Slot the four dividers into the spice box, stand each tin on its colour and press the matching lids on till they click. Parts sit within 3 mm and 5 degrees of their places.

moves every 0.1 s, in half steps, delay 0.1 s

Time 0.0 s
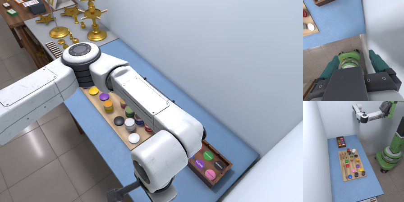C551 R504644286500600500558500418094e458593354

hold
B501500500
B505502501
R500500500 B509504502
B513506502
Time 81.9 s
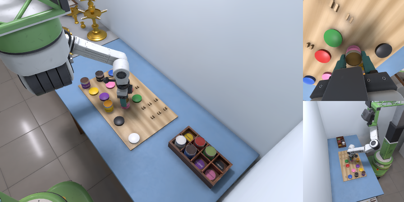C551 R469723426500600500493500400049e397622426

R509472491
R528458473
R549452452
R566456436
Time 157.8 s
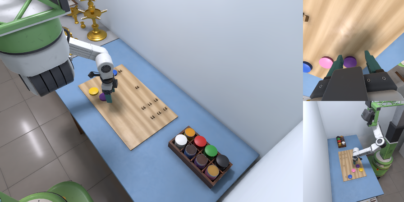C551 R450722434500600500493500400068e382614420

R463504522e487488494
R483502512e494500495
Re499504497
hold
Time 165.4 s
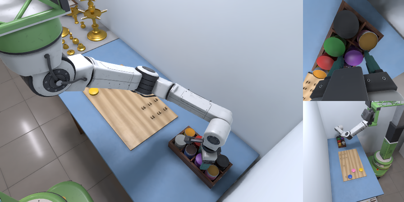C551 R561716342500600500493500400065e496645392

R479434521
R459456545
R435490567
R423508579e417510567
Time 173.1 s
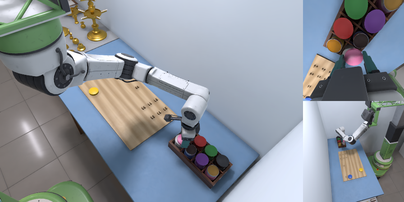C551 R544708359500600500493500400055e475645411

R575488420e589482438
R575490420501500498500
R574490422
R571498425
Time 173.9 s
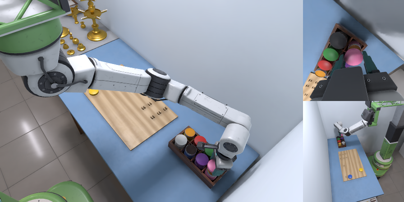C551 R570708330500600500493500400055e506640383

hold
hold
hold
hold
R497512501
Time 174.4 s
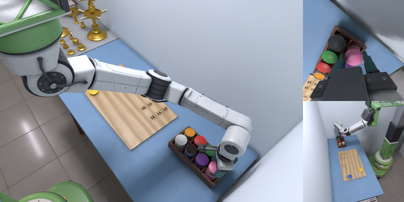C551 R571709329500600500493500400055e507640381

R497526501e500504496
R498530499
R498524499
R498522499
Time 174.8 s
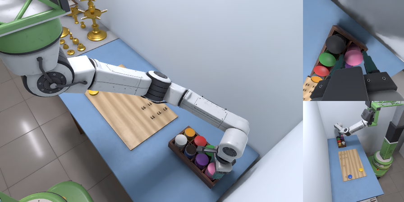C551 R571714329500600500493500400055e507641380

R500520500
R500526500
R500532500
R500534500
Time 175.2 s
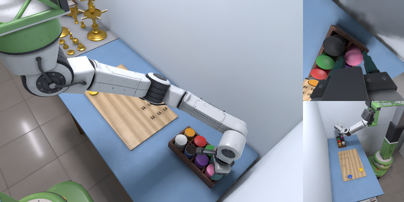C551 R571717329500600500493500400055e506642379

R499532502
R497528501
hold
R497524501
R500518500
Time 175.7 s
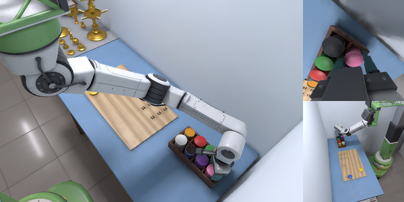C551 R571718329500600500494500400055e506643378

R500512500
R500506500
R500500500500500500510
R500498500
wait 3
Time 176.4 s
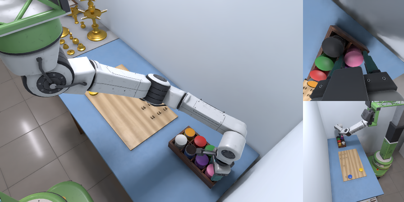C551 R571718329500600500493500400062e506643378

hold
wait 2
R500486500
R500468500500500500503
R499438502
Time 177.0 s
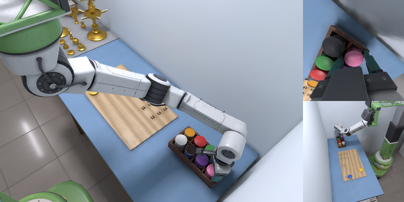C551 R571718329500600500493500400065e506642379

R489422508e504470533
R461440530
R432472554
R416498566
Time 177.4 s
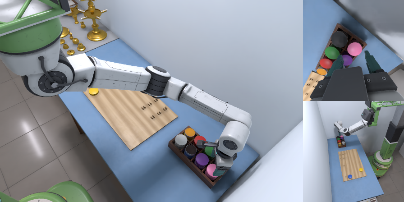C551 R570704331501600500493500400068e505638386

R412508569e422524576
R411514571e418520572
R411514571e411518567
R411514571e406516559
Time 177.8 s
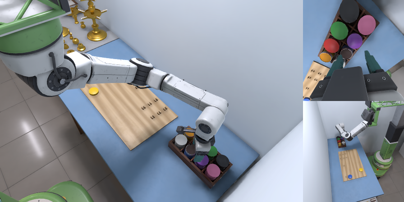C551 R550704347501600500493500400068e488643403

R411514571e401510555
R411516571e399506550
R411516571e396500546
R411514571
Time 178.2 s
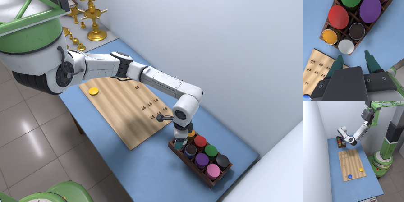C551 R532707362501600500493500400068e467646415

R411512571
R411512571
R411514571
R414514570e396468524
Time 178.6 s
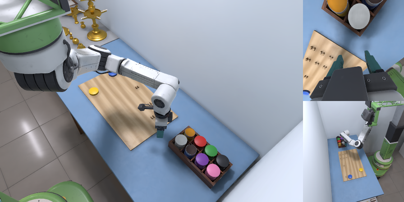C551 R513710377501600500493500400068e444644423

R414512570
R413512572
R411512571
R411512571
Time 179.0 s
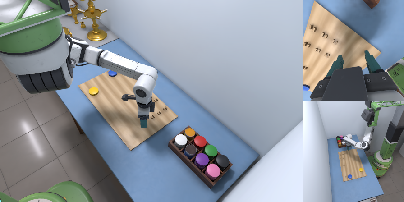C551 R497712390501600500493500400068e420637427

R414512570
R414512570
R414512570
R411512571
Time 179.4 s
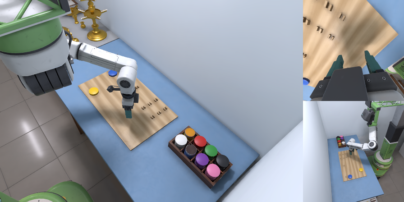C551 R476715407501600500493500400068e400628424

R414512570
R414512570
R413512572
R413512572e455466479
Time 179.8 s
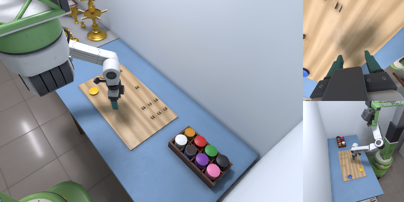C551 R457718422500600500493500400068e384619419

R414512570
R412512569
R414512570
R418512565
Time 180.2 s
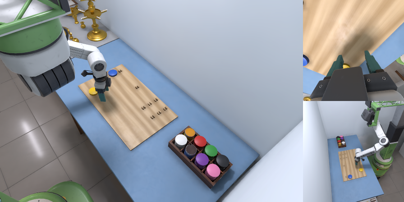C551 R439721437500600500493500400068e375614414

R427510561
R446508545
R467504529
R483502512
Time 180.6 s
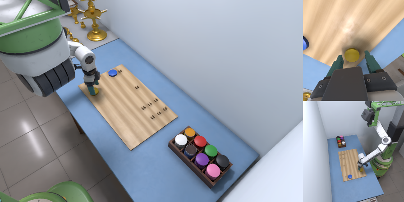C551 R423723450500600500493500400068e371614410

hold
hold
hold
hold
R500514500
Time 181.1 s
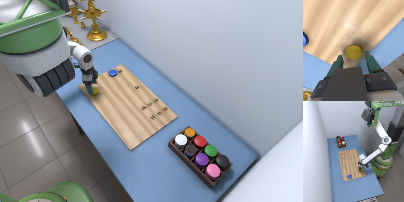C551 R421723451500600500493500400068e370614409

R500526500e511514505
R501534498
R500530500500500500477
R500522500
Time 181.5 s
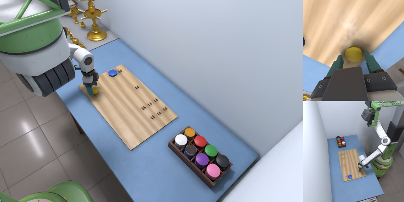C551 R421728451500600500493500400068e372617410

R500510500
R501504498
hold
hold
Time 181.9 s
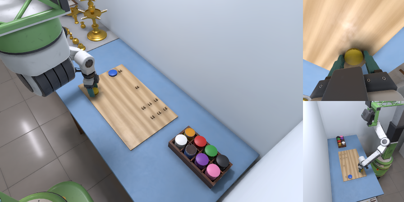C551 R421731451500600500493500400063e373619410

hold
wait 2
R506490496
R518480491
R542476476
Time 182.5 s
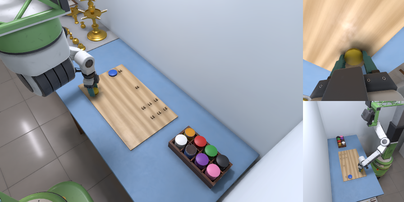C551 R421731451500600500493500400055e373619410

R564476462
R582480452e528492529
R588484449
R594486445
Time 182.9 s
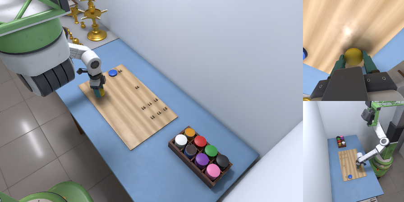C551 R434726444500600500493500400055e376616413

R594486445
R594486447
R594486447
R594486445
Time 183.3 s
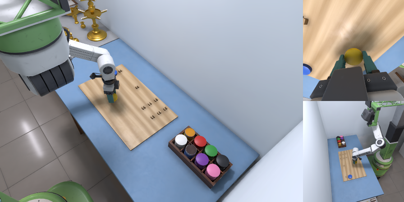C551 R454723432500600500493500400055e385619420

R593486444e571522531
R593486444
R594486447
R594486447
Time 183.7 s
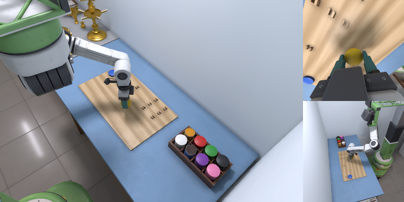C551 R474720421500600500493500400055e400624426

R592486446
R593486444
R594486445
R594486447e602518504
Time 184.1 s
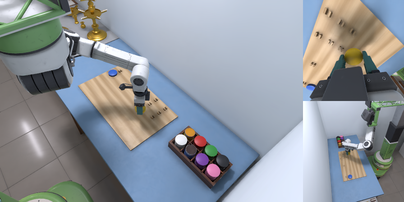C551 R491717411500600500493500400055e418631429

R594486447
R594486447
R593486444
R592486446
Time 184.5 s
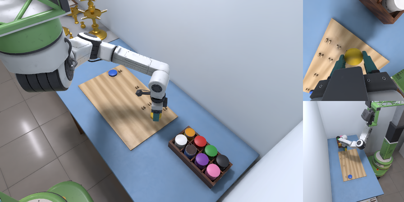C551 R511715399500600499493499400055e440635429

R593486444e604504476
R594486447
R594484447
R586486450
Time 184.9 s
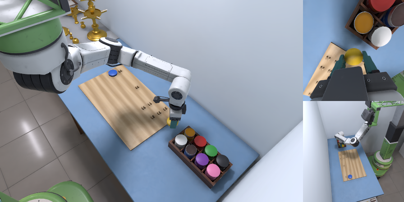C551 R531712388500600500493500400055e462636424

R577488454
R558492466
R536494479e540490481
R517496492
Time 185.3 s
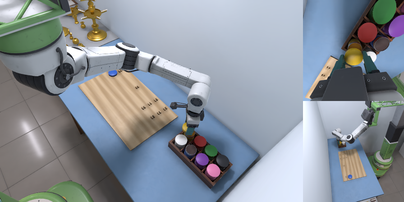C551 R550709377500600499493499400055e478636416

R505498498
hold
hold
R498512499
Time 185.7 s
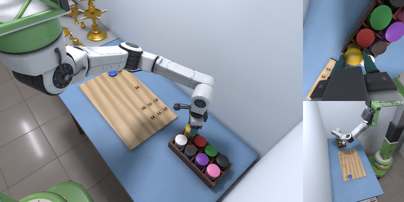C551 R552709376500600499493499400055e480635415

R498524499
R498528499
R498524499
R500522500
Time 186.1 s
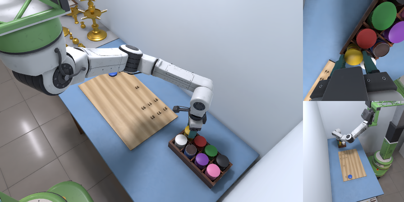C551 R552713375500600499493499400055e480637414

R500520500
R500526500502500501500
R498532499
R498536499
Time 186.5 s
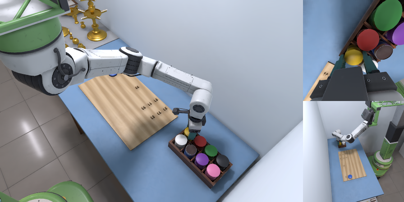C551 R552717375500600500493500400055e480639413

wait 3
R498518499
R500512500
R500506500
R500500500500500500510
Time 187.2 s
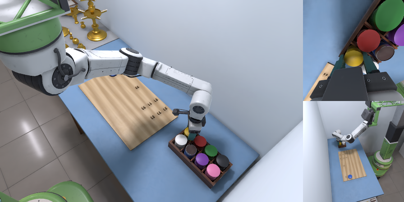C551 R552718375500600500493500400055e480640412

R500498500
hold
hold
hold
hold
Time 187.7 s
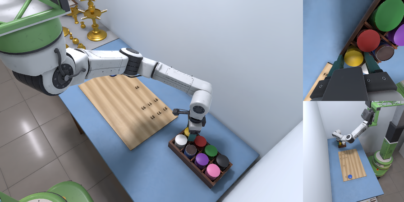C551 R552718375500600500493500400064e480640412

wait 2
R500486500
R497468501500500500503e500482513
R490442511e492470527
R477428525e478466538
